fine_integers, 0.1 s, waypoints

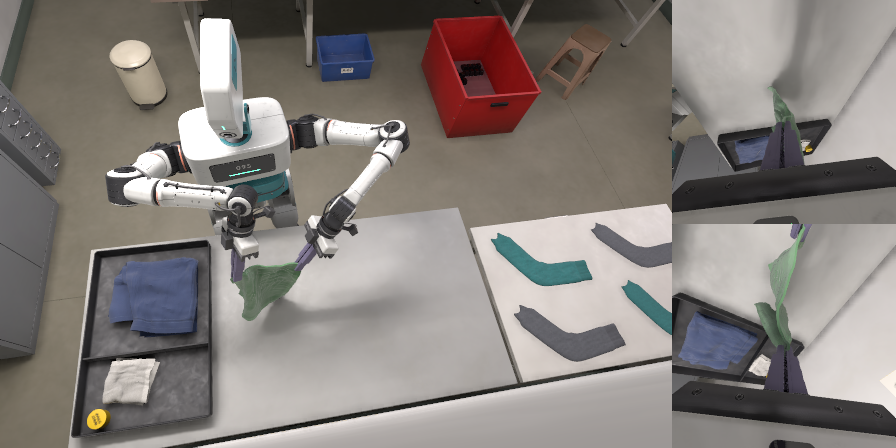R 499 -89 355, 36 -27 -90, 92 28 28, 3. L 475 92 241, 20 -56 -80, 98 9 18, 3. Base. Camera 918 -2 1429, -41 19 -89, 29 95 7
49870,-8920,35470,16532,21107,131,270,47473,9205,24146,17668,18314,-3755,279,0,0,0

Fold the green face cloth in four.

49455,-9790,34532,17369,20840,595,46,47575,10223,26093,18270,18953,-2189,0,1,4,0
